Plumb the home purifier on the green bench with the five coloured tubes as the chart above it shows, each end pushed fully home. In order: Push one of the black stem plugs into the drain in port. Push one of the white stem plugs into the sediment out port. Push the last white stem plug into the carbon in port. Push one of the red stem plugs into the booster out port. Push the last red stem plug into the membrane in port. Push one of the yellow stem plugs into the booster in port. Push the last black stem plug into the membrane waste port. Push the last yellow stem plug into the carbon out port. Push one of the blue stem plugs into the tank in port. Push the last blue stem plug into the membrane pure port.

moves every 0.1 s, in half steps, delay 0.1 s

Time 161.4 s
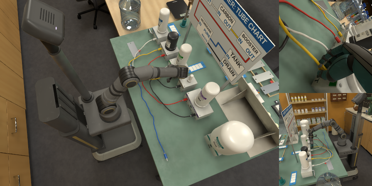C565 R552747402513599505466500594014t510526604i520552606m502554606e486678354

R485450489500502500500t502493500i500506500m502504500
R480444474500510500500t502496500i500504500
R477450454500522500500
R474466424500540502500m501500499
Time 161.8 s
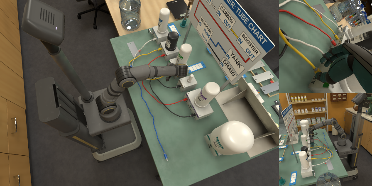C565 R549739398514599504471500596025t512521604i520558606m504558606e480674352

R471484394502556501500
R468494372502570501500
R467498358502578500500
R466500354500580500500
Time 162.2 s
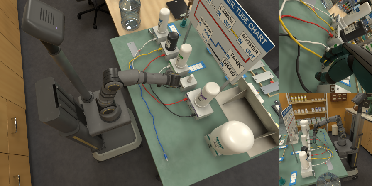C565 R544737379515599500507499600024t512521604i520558606m505558605e465667343

R466500352500580502500
R466500352500580502500
R466500352502582500500
R466500354502582500500
